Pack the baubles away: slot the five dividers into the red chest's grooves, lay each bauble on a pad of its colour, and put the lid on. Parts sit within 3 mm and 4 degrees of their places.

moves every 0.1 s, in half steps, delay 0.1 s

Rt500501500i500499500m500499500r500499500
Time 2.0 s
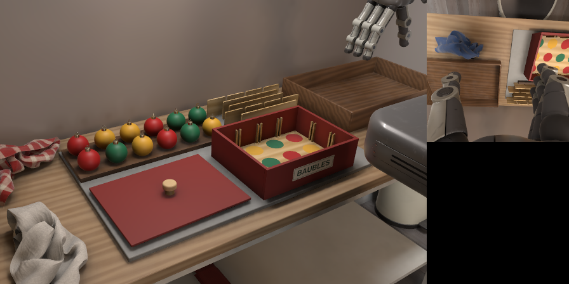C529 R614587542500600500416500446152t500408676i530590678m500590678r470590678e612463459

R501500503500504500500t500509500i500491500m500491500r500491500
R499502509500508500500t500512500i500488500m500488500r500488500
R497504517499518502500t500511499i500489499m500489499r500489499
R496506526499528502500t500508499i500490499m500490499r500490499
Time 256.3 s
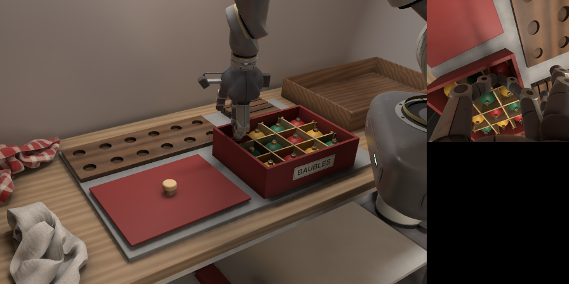C529 R519632500499600510488490599000t500487675i530611668m500507677r470611668e530482436

hold
hold
hold
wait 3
R498500498
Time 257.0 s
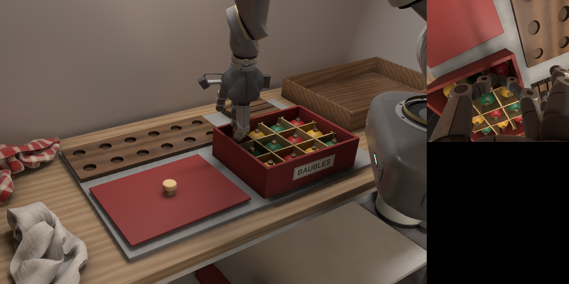C529 R519632500499599510488490599000t500487675i530611668m500507677r470611668e530482436

hold
R498502498
hold
hold
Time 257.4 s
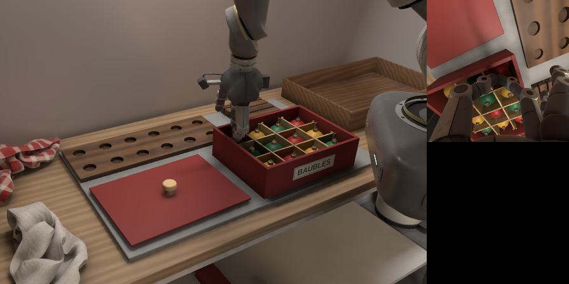C529 R519632499499599510488490599000t500487675i530611668m500507677r470611668e530482436

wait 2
R500500500
Rt500501499m500498499
R500496500
R500492500
R500484500
R500476500
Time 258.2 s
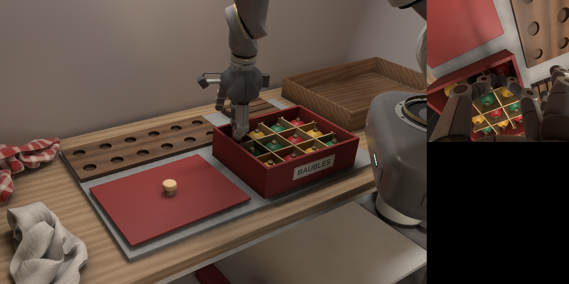C529 R519631499499599510488490599000t500486675i530611668m500507677r470611668e530482435

R506470507
R511468514
R511476512m500497499
R509486510
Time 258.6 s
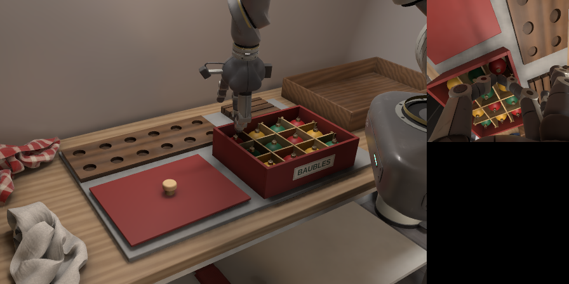C529 R520625501499599510488490599000t500486675i530611668m500507677r470611668e533479433

hold
Rt500502499
R500500500
Rt500502500
R500500498
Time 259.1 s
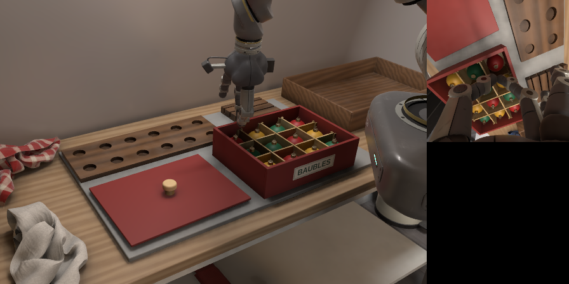C529 R521623502499599510488490599000t500487675i530611668m500507677r470611668e534478433

R490500490t500496500i500504498m500504500r500504498
R476498477t500486501i500510493m500517501r500510493e488502474
R457498456t500480501i500512490m500524501r500512490
R439500440i500507494m500521501r500510492
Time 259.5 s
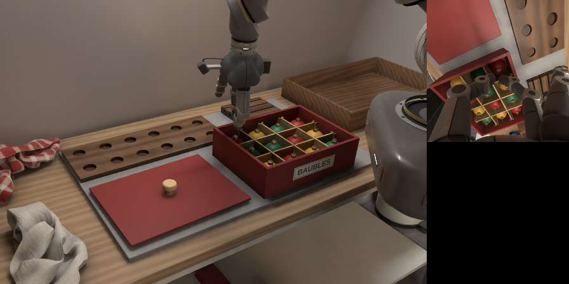C529 R517623498499599510488490599012t500480676i530618663m500515678r470617664e533478430

R431498430t500489500i500505496
R426498427i500503497
R423498425i500505496
R423498425
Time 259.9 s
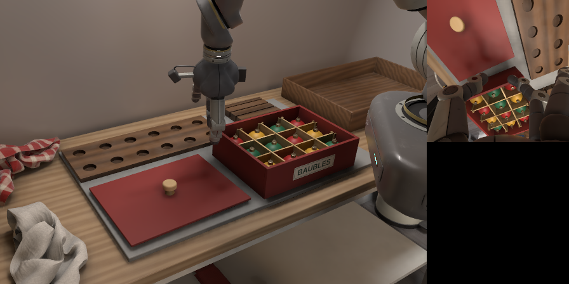C529 R502622483499599510488490599042t500466676i530621660m500532678r470625657e529479417

R425500425t500501500m500499500
R426504427t500501500i500501499
R431514432
R441528442e476536456
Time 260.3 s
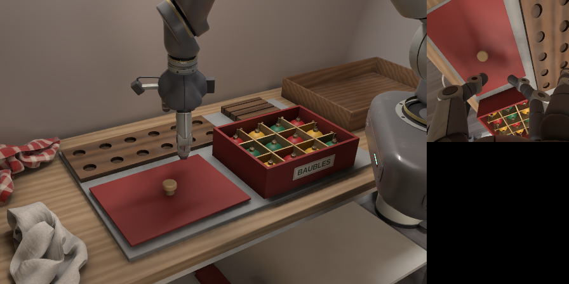C529 R485623466499599510488490599041t500467676i530624658m500531678r470625657e526483403

R460542462e471538474
R479548480e474530496
R492538494
R500522500
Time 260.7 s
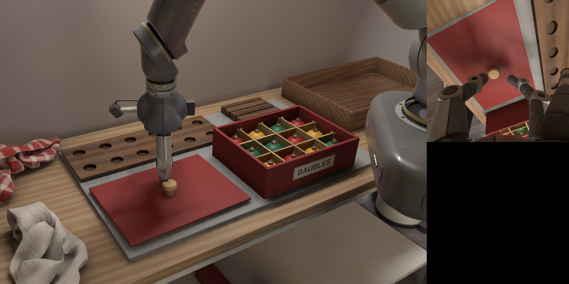C529 R477632459499599510488490599041t500467676i530624657m500531678r470625657e519491397

R502510500
hold
hold
hold
R500502500
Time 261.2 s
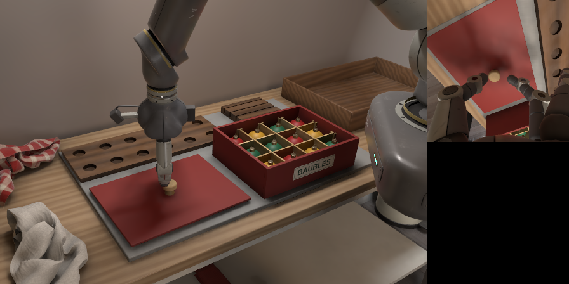C529 R477634459499599510488490599041t500467676i530624657m500531678r470625657e518492398

R504506499
R506508499
R508508498
R508508498
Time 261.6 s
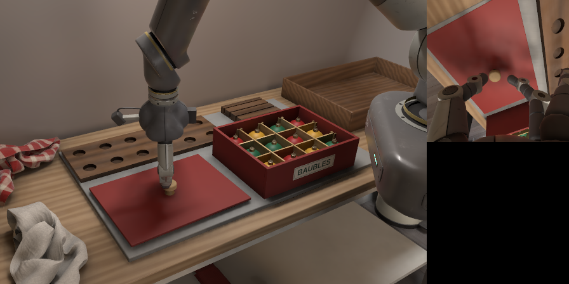C529 R478636458499599510488490599041t500467676i530624657m500531678r470625657e518493398

R506508499
R504510499
R504510499
R504510501
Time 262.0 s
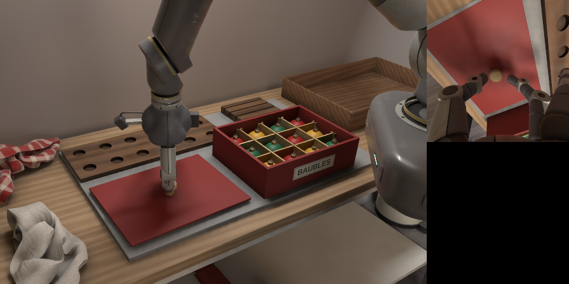C529 R479638458499599510488490599041t500467676i530624657m500531678r470625657e517493399

R506510501
R504510499
R502510498
R500510498
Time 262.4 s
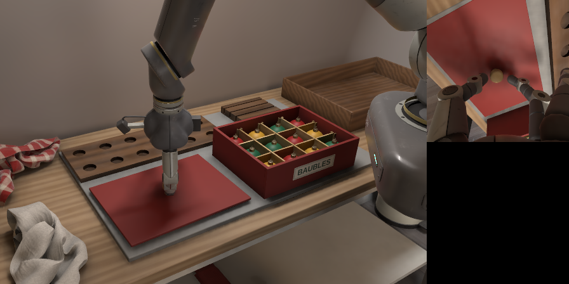C529 R480640458499599510488490599041t500467676i530624657m500531678r470625657e517494400

R500512500
R500512502
R500510500
R500508500
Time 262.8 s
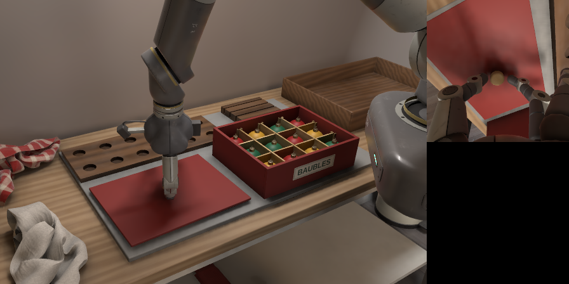C529 R480643458499599510488490599041t500467676i530624657m500531678r470625657e515496401

hold
hold
Rt500501500m500498500
Rt500505500m500494500
hold
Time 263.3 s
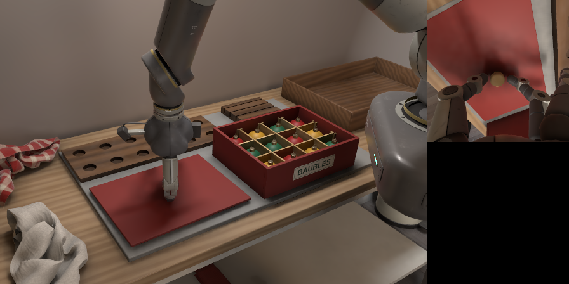C529 R480643458499599510488490599040t500467676i530624657m500530678r470625657e515496401

Rt500505500m500494500
Rt500505500m500494500
Rt500505500m500494500
Rt500501499m500498499
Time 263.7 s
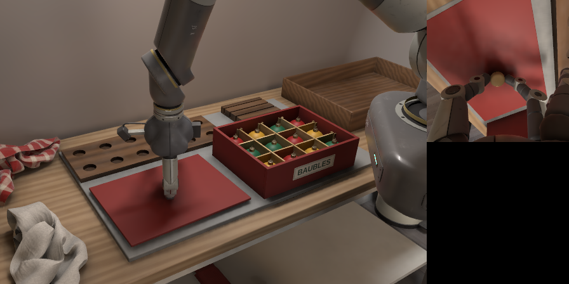C529 R480643458499599510488490599028t500472676i530624657m500523679r470625657e515496401

Rt500511496i500497503m500483493r500498502
Rt500521492i500493506m500468485r500494505
Rt500527488m500460478r500491508
Ri500492506m500461480r500492507
Rt500527489i500492506m500460480r500492506
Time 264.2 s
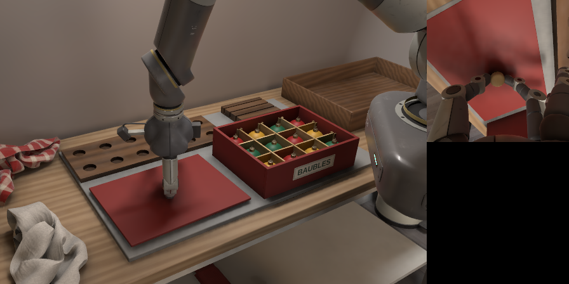C529 R480643458499599510488490599024t500474675i530619662m500521678r470620661e515496401

Rt500526489i500492506r500492506
Ri500492505r500494504
Ri500492505r500498501
R500494500i500492505
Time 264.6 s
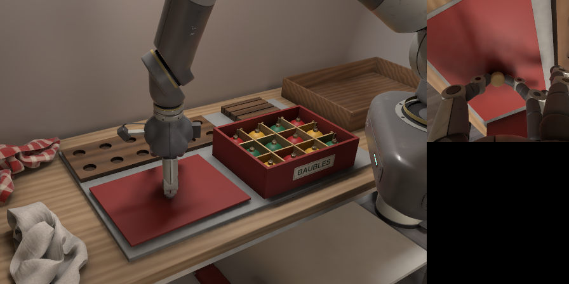C529 R480643458499599510488490599024t500474675i530610668m500521678r470609670e515496401

R500486500i500492505m500460479r500502499
R500472500
R502460500
R502442500
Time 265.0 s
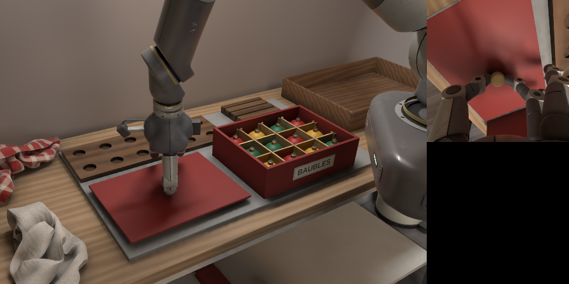C529 R480641458499599510488490599024t500474675i530601674m500521678r470605672e516494400

R500426500
R507418505
R522416514
R546434529500502500500
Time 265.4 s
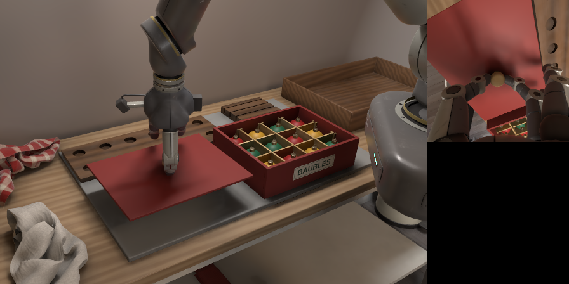C529 R481626458498599510488490599024t500474675i530600675m500521678r470607671e524486397

R572466545
R586490554500502498500
R591498557500502498500
R584498553e518482541
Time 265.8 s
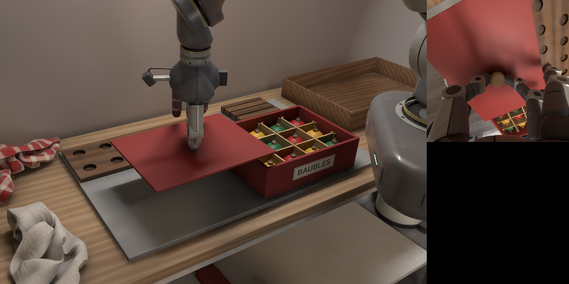C529 R495617467499599510489490599024t500474675i530600675m500521678r470607671e533476403

R576498546500502500500
R564498539
R552498531500502498500
R536496523
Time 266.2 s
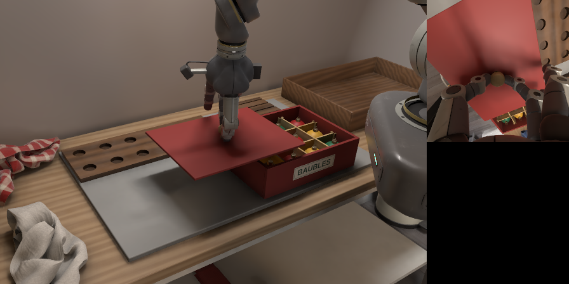C529 R512617477498600510490490599024t500474675i530600675m500521678r470607671e537472412

R522498514
R512498508
hold
hold
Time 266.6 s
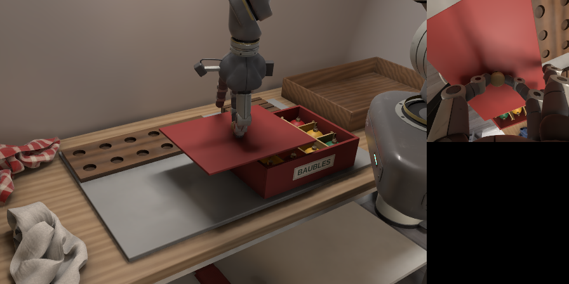C529 R518617481499600510491490599024t500474675i530600675m500521678r470607671e539471416

R500498500
R509498504
R519498510
R538498522
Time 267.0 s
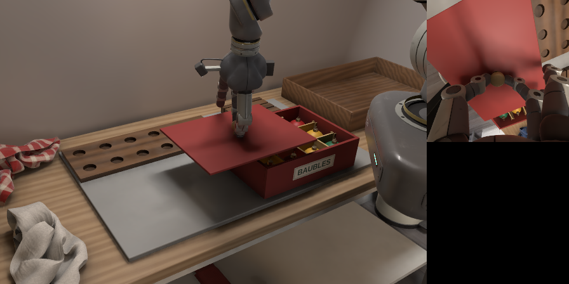C529 R519617481499600510490490599024t500474675i530600675m500521678r470607671e539471416

R555496533
R567496542
R574498547
R574498547
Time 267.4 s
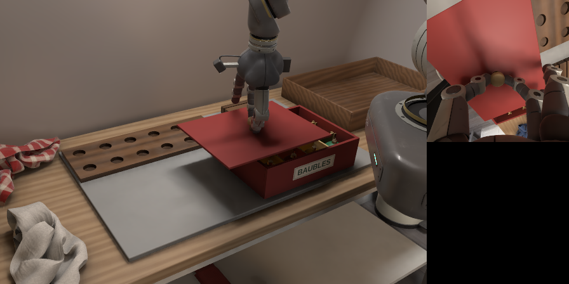C529 R530617488499600510491490599024t500474675i530600675m500521678r470607671e543469423

R571498543
R561502535
R549506528
R531510518502502500500
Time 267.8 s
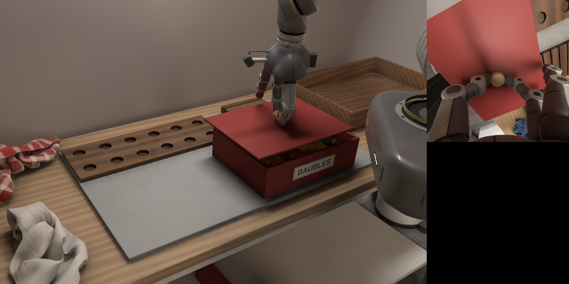C529 R545617498499600509490491599024t500474675i530600675m500521678r470607671e548468434

R516514509
R505516503500500500500
R500516502
R500514500
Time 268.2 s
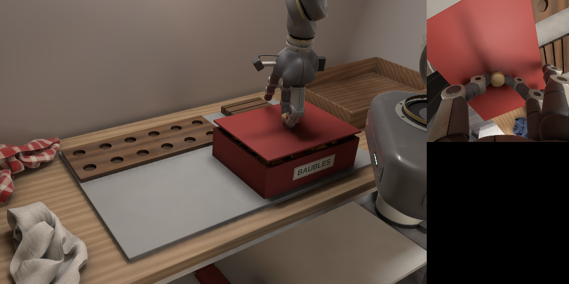C529 R550621500499600510491490599024t500474675i530600675m500521678r470607671e548469439

R502510498
R500508498
R500508500
hold
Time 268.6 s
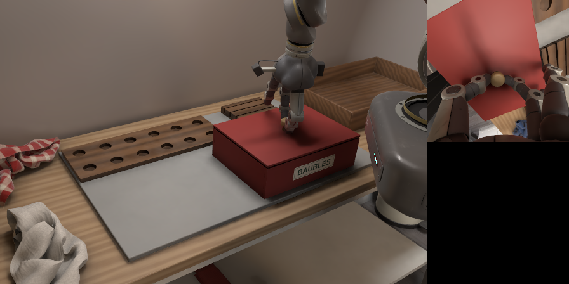C529 R550624500499600510491490599024t500475675i530600675m500521678r470607671e548471442

R500500500
hold
hold
R500498500
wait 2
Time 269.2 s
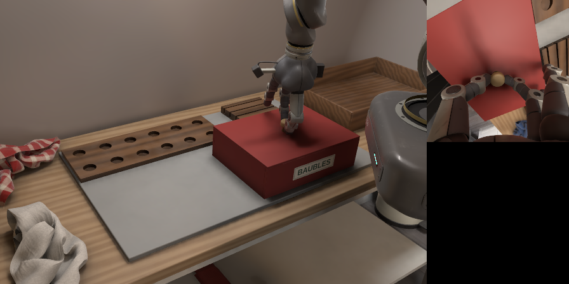C529 R550625500499600510491490599024t500474675i530600675m500521678r470607671e547471442

hold
R500500500t500516494m500475489
Rt500503499m500495499r500501500
Rt500499500m500501500
Rt500498500m500502500
Rt500497500m500503500
Rt500494500i500505497m500507500r500503498
Rt500489500i500513492m500512500r500510493
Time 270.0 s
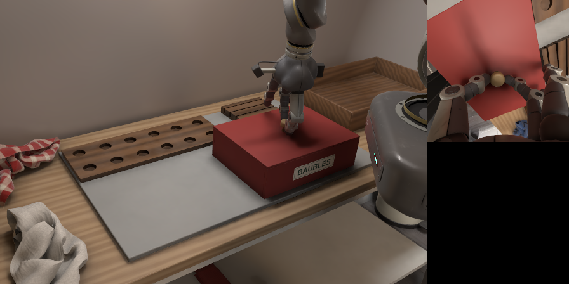C529 R550624500499600510491490599029t500472675i530600675m500524678r470607671e547471442

Rt500492500i500514491m500509500r500513490
Rt500496500i500514490r500511491
Ri500512491m500501500r500509493
R500496500i500511491r500506495
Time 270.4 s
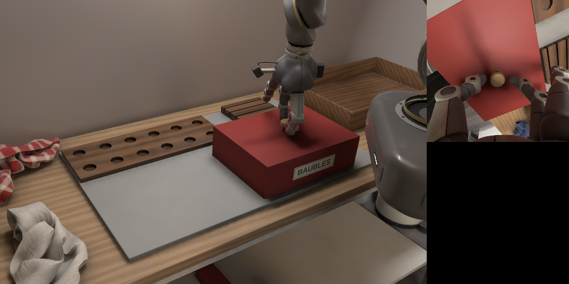C529 R550625500499600510491490599048t500463676i530613666m500534678r470618662e547471442

R500490500
R500480498i500504496
R502468498r500501499
R500456500
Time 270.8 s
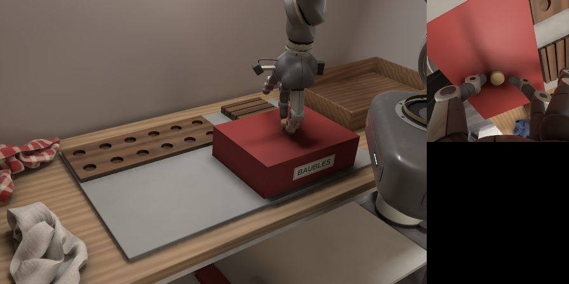C529 R550622500499600510491490599048t500463676i530623658m500535678r470624658e548470440

R500442502
R500428500500500500500
R500414500
R500412500
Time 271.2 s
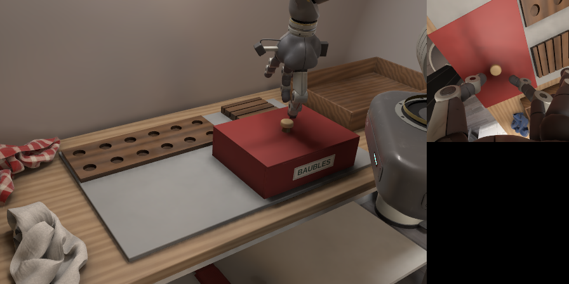C529 R550609500498599510491490599048t500463676i530624657m500535678r470624657e555464431

R500424500
R500442500
R500462502
R500480502
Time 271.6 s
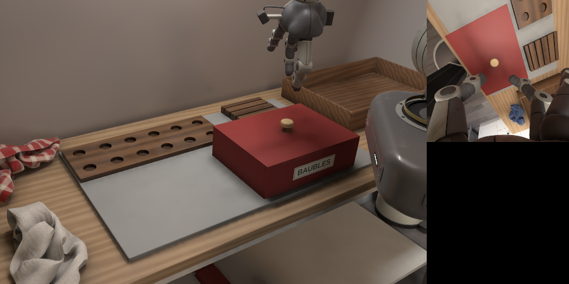C529 R550593500498599510491490599048t500463676i530624657m500535678r470624657e568458421

R498492500
hold
hold
hold
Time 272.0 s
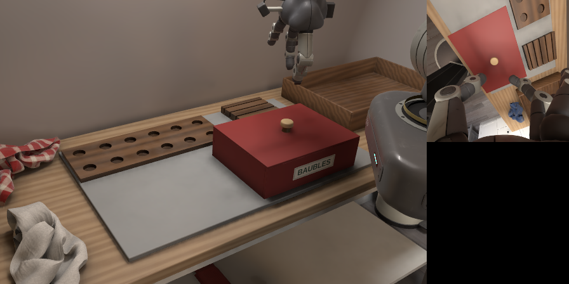C529 R550590500499599510491490599048t500463676i530624657m500535678r470624657e570457421

hold
hold
hold
hold
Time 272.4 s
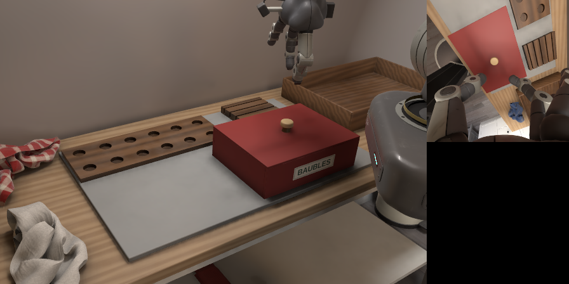C529 R550590500499599510491490599048t500463676i530624657m500535678r470624657e570457421

hold
hold
hold
hold
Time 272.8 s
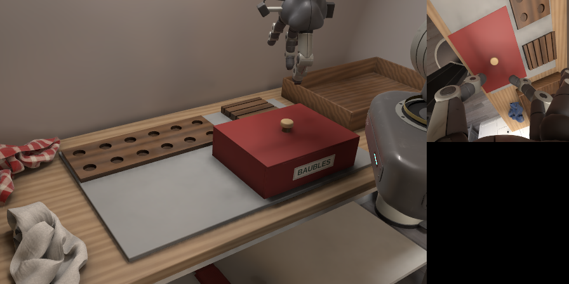C529 R550590500499599510491490599048t500463676i530624657m500535678r470624657e570457421

done
